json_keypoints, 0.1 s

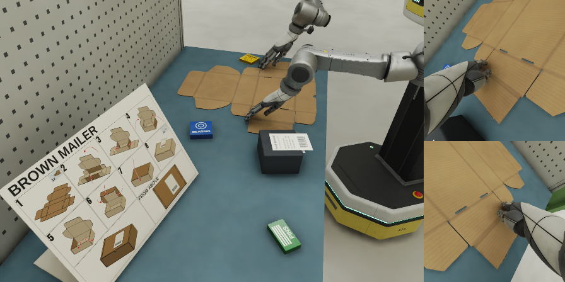R 566 -194 870, -27 5 -96, 94 -20 -28, 40, tips 30 105 101, 29 155 105, 4 166 109, -19 157 105. L 770 206 869, -18 21 -96, -64 72 27, 40, tips 30 -104 101, 29 -155 104, 2 -166 109, -19 -156 105. Base. Camera 1214 1033 1540, -19 -75 -63, -97 24 0
{"right": {"points": [598.5, -200.3, 985.2, 537.9, -188.1, 878.1, 593.9, -200.1, 861.6], "thumb": [30.5, 104.8, 100.9], "index": [28.8, 154.7, 105.5], "middle": [3.9, 166.5, 109.2], "ring": [-18.9, 156.7, 105.3]}, "left": {"points": [790.9, 181.0, 984.8, 750.8, 228.1, 877.6, 789.0, 184.8, 861.1], "thumb": [30.4, -104.3, 100.7], "index": [28.6, -155.1, 104.4], "middle": [2.1, -165.9, 109.5], "ring": [-19.4, -156.4, 105.4]}, "base": [0.0, 0.0, 0.000]}

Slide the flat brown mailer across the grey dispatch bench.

{"right": {"points": [590.3, -208.7, 984.0, 528.5, -201.7, 877.5, 583.0, -207.4, 860.8], "thumb": [30.2, 105.0, 101.1], "index": [28.9, 156.7, 102.4], "middle": [5.4, 163.3, 112.9], "ring": [-19.4, 156.4, 105.3]}, "left": {"points": [767.4, 190.6, 982.7, 726.8, 238.3, 876.3, 762.9, 195.7, 859.4], "thumb": [30.3, -104.2, 100.8], "index": [28.6, -155.8, 103.7], "middle": [5.3, -161.5, 114.1], "ring": [-19.4, -156.5, 105.3]}, "base": [-0.2, -0.1, 0.000]}
